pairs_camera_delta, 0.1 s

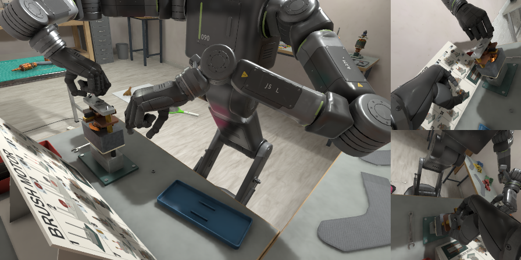R -285 -87 645, -6 85 52, 98 -3 18, 8, tips 18 31 106, 18 63 107, 7 43 74, -10 40 66, -22 39 59. L -123 3 531, -36 83 43, 91 22 35, 15, tips 15 -26 124, 15 -68 125, 7 -44 74, -10 -40 66, -21 -39 60. Base. Camera 1303, 6 -85 -52

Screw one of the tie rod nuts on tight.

R: position x=+0 y=+0 z=+0 rotation rx=+0.0 ry=+0.0 rz=+0.1 grip=-4 thumb thumb_x=+0 thumb_y=+5 thumb_z=+0 index index_x=+1 index_y=-5 index_z=+0 middle middle_x=+0 middle_y=+0 middle_z=+0 ring ring_x=+0 ring_y=+0 ring_z=+0 little little_x=+1 little_y=+0 little_z=-1 | L: position x=+0 y=+0 z=+0 thumb thumb_x=+0 thumb_y=+0 thumb_z=+0 index index_x=+0 index_y=+1 index_z=+0 middle middle_x=+0 middle_y=+0 middle_z=+0 ring ring_x=+0 ring_y=+0 ring_z=+0 little little_x=+0 little_y=+0 little_z=-1 | base forward=+0 left=+0 turn_left=+0.0
